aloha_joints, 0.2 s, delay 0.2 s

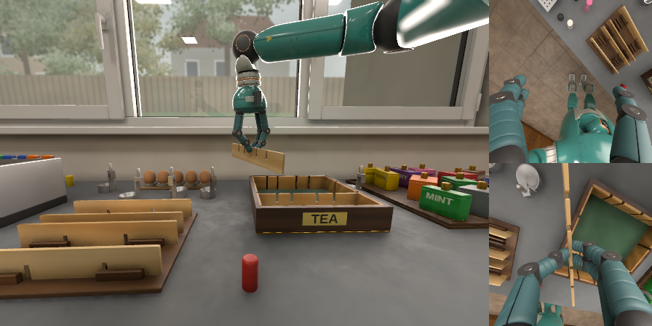R joints 106 94 -77 97 -81 92 -45, 487 -428 170, 0 -9 -100, -31 -95 8, 0, tips 0 -8 144, 12 7 146, -12 7 147. L joints 142 58 -76 75 -61 115 -34, 486 145 416, 0 0 -100, 0 -100 0, 126, tips 0 75 145, 12 -74 147, -12 -74 147. Torso joints 415. Base. Head -46 9. Camera 165 -67 204, 69 -71 -16, -72 -70 0
[2.475, 1.006, -1.318, 1.307, -1.073, 2.010, -0.594, 1.00, 0.000, 0.075, 0.145, 0.012, -0.074, 0.147, -0.012, -0.074, 0.147, 1.842, 1.646, -1.349, 1.700, -1.406, 1.607, -0.778, 0.00, 0.000, -0.008, 0.144, 0.012, 0.007, 0.146, -0.012, 0.007, 0.147, 0.415, 0.000, 0.000, 0.000, -0.801, 0.161]

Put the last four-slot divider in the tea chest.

[2.475, 1.006, -1.318, 1.307, -1.073, 2.011, -0.594, 1.00, 0.000, 0.075, 0.145, 0.012, -0.074, 0.147, -0.012, -0.074, 0.147, 1.792, 1.749, -1.332, 1.723, -1.408, 1.553, -1.177, 0.00, 0.000, 0.021, 0.125, 0.012, -0.016, 0.133, -0.012, -0.018, 0.132, 0.415, 0.000, 0.000, 0.000, -0.801, 0.161]
